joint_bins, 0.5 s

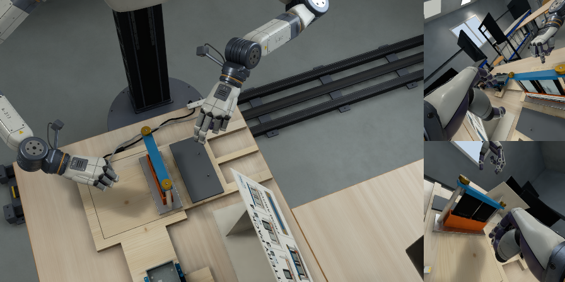R joints 27 63 -46 90 -44 38 96, 538 -264 134, 25 43 -87, 45 74 50, 0, tips 21 44 80, 17 48 125, 6 44 74, -10 40 66, -23 39 60. L joints 52 37 -60 113 42 -46 23, 555 -1 259, 29 -31 -90, -60 67 -43, 57, tips 15 -11 124, 24 -83 125, 6 -83 125, -10 -40 66, -22 -39 60. Torso joints 733. Camera 1143 -249 1340, -45 20 -87, 37 93 2

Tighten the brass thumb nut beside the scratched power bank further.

129 131 127 131 126 126 133 0 128 128 128 128 128 128 128 128 128 128 128 128 128 128 128 126 132 129 128 123 133 135 159 128 128 128 128 128 128 128 128 128 128 128 128 128 128 128 128
